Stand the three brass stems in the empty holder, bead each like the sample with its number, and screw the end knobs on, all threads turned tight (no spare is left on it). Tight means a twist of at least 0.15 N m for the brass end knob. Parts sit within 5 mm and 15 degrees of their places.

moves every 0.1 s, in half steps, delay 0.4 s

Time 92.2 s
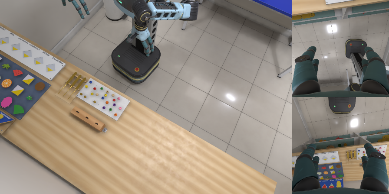C568 R420685445500600500579500438112t519434631i519566631m481566631r481434631e423668512 L504700402500600500421500561111t519566631i519434631m481434631r481566631e564674439

R500500504 L500498504
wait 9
R500496504 L500496502
R500490504e500492498 L500490502e498490500
R500480504e500480498 L500478502e498480500
R500468504e498466500 L500466504e500466498
R500456504e500458498 L500456504e498456498
R500446504e503452494 L500446504e498448500
R500436504e513450491 L500436504e494442499
R500434504e517448492 L500432504e494440501
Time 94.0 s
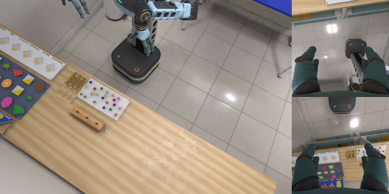C568 R420684445500600500579500438112t519434631i519566631m481566631r481434631e423666512 L504698402500600500421500561111t519566631i519434631m481434631r481566631e564673439

R502434504e515446494 L500434504e494442499
R502440504e504446496 L500440504e496444500
R500442504e502446498 L500440502e498444500
R500444504e500446498 L500442502e498442500
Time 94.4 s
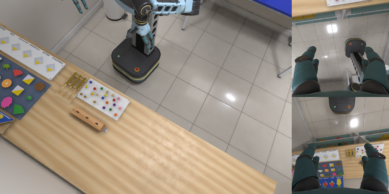C568 R420675445500600500579500438112t519434631i519566631m481566631r481434631e424658512 L504690402500600500421500561111t519566631i519434631m481434631r481566631e564665439

R500442504e500446498 L500442502e498442500
R500442504e498446498 L500442504e498444500
R500442504e498446498 L500442504e498444500
R500444504e498446498 L500442504e498444500
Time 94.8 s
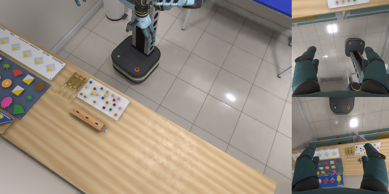C568 R420664445500600500579500438112t519434631i519566631m481566631r481434631e425648511 L504679402500600500421500561111t519566631i519434631m481434631r481566631e563654439

R500444504e498446498 L500442504e498444500
R500442504e502446498 L500440504e498442500
R499442506e500446498 L500442504e498442500
R499442506e502446498 L500440504e498444500
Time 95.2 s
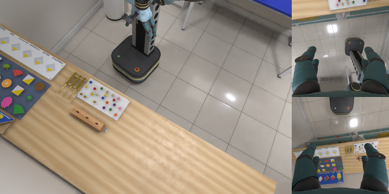C568 R420654445500600500579500438112t519434631i519566631m481566631r481434631e425638511 L504669402500600500421500561111t519566631i519434631m481434631r481566631e563644439

R499442506e500448498 L502442504e498444500
R500444504e500448498 L500442504e498444500
R500444504e498448498 L500444504e498444500
R500444504e498448498 L500444504e498444500
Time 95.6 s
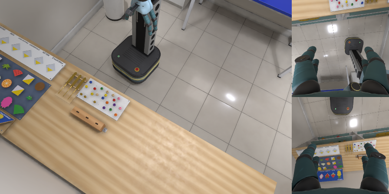C568 R420643445500600500579500438112t519434631i519566631m481566631r481434631e425626512 L504658402500600500421500561111t519566631i519434631m481434631r481566631e563632439

R500446504e496448498 L500444504e498444500
R500450504e488450499 L500448504e500446498
R501460506e483450504 L500458504e502452498
R499470506e487462505 L500468504e500464498
